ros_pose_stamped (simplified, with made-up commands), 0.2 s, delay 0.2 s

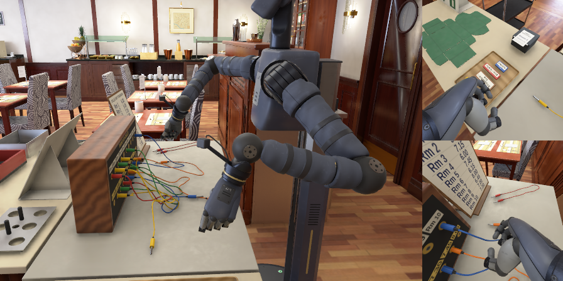R 519 -286 163, 50 31 -81, 0 -94 -35, 11, tips 18 28 106, 17 66 108, 6 44 74, -10 40 66, -22 39 59. L 301 445 188, 26 -50 -82, -31 -85 42, 11, tips 18 -29 107, 18 -66 107, 6 -43 74, -10 -41 66, -21 -39 60. Camera 294 1161 635, -1 -95 -31, -100 0 1
right_pose: {position: {x: 0.5194, y: -0.2860, z: 0.1628}, orientation: {x: -0.951, y: 0.046, z: -0.252, w: 0.173}}
right_gripper: {position: 0.0112}
right_thumb: {thumb_x: 0.0175, thumb_y: 0.0285, thumb_z: 0.1062}
right_index: {index_x: 0.0174, index_y: 0.0656, index_z: 0.1077}
right_middle: {middle_x: 0.0065, middle_y: 0.0437, middle_z: 0.0742}
right_ring: {ring_x: -0.0097, ring_y: 0.0400, ring_z: 0.0656}
right_little: {little_x: -0.0217, little_y: 0.0393, little_z: 0.0590}
left_pose: {position: {x: 0.3009, y: 0.4453, z: 0.1882}, orientation: {x: 0.947, y: -0.119, z: 0.170, w: 0.243}}
left_gripper: {position: 0.0109}
left_thumb: {thumb_x: 0.0175, thumb_y: -0.0286, thumb_z: 0.1065}
left_index: {index_x: 0.0175, index_y: -0.0658, index_z: 0.1074}
left_middle: {middle_x: 0.0064, middle_y: -0.0432, middle_z: 0.0742}
left_ring: {ring_x: -0.0097, ring_y: -0.0406, ring_z: 0.0656}
left_little: {little_x: -0.0214, little_y: -0.0388, little_z: 0.0596}

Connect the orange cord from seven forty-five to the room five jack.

right_pose: {position: {x: 0.5009, y: -0.3388, z: 0.1457}, orientation: {x: -0.960, y: 0.021, z: -0.257, w: 0.112}}
right_gripper: {position: 0.0113}
right_thumb: {thumb_x: 0.0170, thumb_y: 0.0289, thumb_z: 0.1062}
right_index: {index_x: 0.0173, index_y: 0.0653, index_z: 0.1076}
right_middle: {middle_x: 0.0065, middle_y: 0.0438, middle_z: 0.0744}
right_ring: {ring_x: -0.0097, ring_y: 0.0400, ring_z: 0.0657}
right_little: {little_x: -0.0215, little_y: 0.0393, little_z: 0.0591}
left_pose: {position: {x: 0.3014, y: 0.4451, z: 0.1885}, orientation: {x: 0.948, y: -0.120, z: 0.170, w: 0.243}}
left_gripper: {position: 0.0110}
left_thumb: {thumb_x: 0.0176, thumb_y: -0.0287, thumb_z: 0.1065}
left_index: {index_x: 0.0176, index_y: -0.0649, index_z: 0.1073}
left_middle: {middle_x: 0.0064, middle_y: -0.0433, middle_z: 0.0744}
left_ring: {ring_x: -0.0097, ring_y: -0.0406, ring_z: 0.0657}
left_little: {little_x: -0.0212, little_y: -0.0388, little_z: 0.0596}
